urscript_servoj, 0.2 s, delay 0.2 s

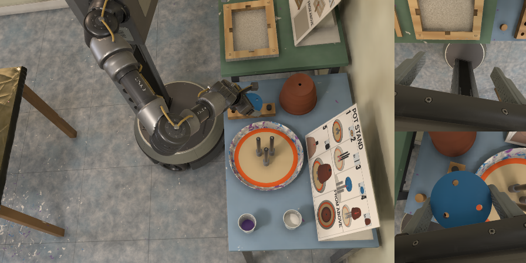R joints 68 48 -103 110 -36 -30 -85, 501 -219 186, 37 31 -88, 64 -76 0, 88. L joints 108 21 -97 138 -77 11 -152, 362 140 414, 0 0 -100, 0 -100 0, 110. Torso joints 909. Camera 660 -912 1549, -23 37 -90, 97 21 -16
servoj([1.1892, 0.8324, -1.7907, 1.9263, -0.6253, -0.5174, -1.4827]) # right
rq_move(51) # right
servoj([1.8877, 0.3618, -1.6913, 2.4137, -1.3442, 0.1914, -2.6557]) # left
rq_move(0) # left
set_torso([0.909])

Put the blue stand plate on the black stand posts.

servoj([1.2705, 0.9593, -1.7508, 1.7837, -0.6693, -0.2645, -1.6161]) # right
rq_move(74) # right
servoj([1.8877, 0.3611, -1.6916, 2.4114, -1.3446, 0.1921, -2.6574]) # left
